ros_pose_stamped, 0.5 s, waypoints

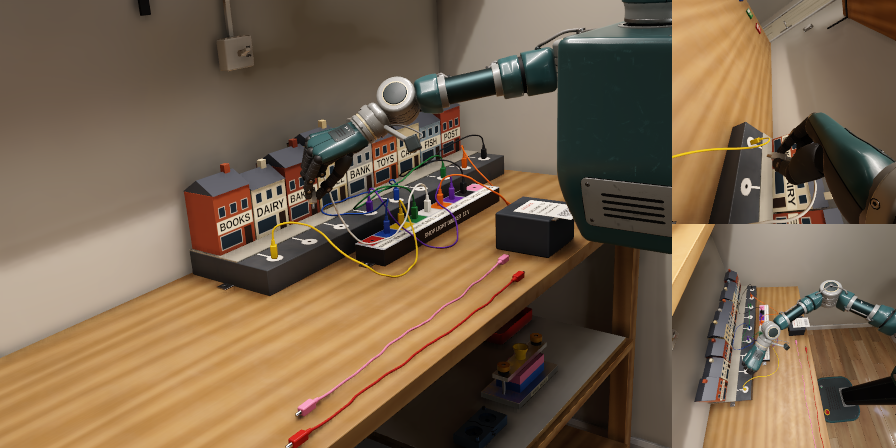R 688 -136 161, 47 13 -87, 26 92 28, 0, tips 16 35 124, 16 56 126, 7 45 63, -10 43 56, -22 42 50. Base. Camera -221 846 550, 62 -71 -32, -77 -64 -8
pose: {position: {x: 0.6875, y: -0.1361, z: 0.1611}, orientation: {x: 0.164, y: 0.953, z: 0.108, w: 0.230}}
gripper: {position: 0.0002}
thumb: {thumb_x: 0.0160, thumb_y: 0.0354, thumb_z: 0.1241}
index: {index_x: 0.0165, index_y: 0.0562, index_z: 0.1255}
middle: {middle_x: 0.0069, middle_y: 0.0449, middle_z: 0.0627}
ring: {ring_x: -0.0100, ring_y: 0.0435, ring_z: 0.0556}
little: {little_x: -0.0222, little_y: 0.0419, little_z: 0.0505}
base: {forward: 0.0000, left: 0.0000, turn_left: 0.000}

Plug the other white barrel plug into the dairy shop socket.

pose: {position: {x: 0.7202, y: -0.1594, z: 0.1051}, orientation: {x: 0.041, y: 0.932, z: 0.065, w: 0.355}}
gripper: {position: 0.0000}
thumb: {thumb_x: 0.0170, thumb_y: 0.0484, thumb_z: 0.1200}
index: {index_x: 0.0180, index_y: 0.0422, index_z: 0.1205}
middle: {middle_x: 0.0068, middle_y: 0.0444, middle_z: 0.0634}
ring: {ring_x: -0.0101, ring_y: 0.0436, ring_z: 0.0555}
little: {little_x: -0.0219, little_y: 0.0419, little_z: 0.0503}
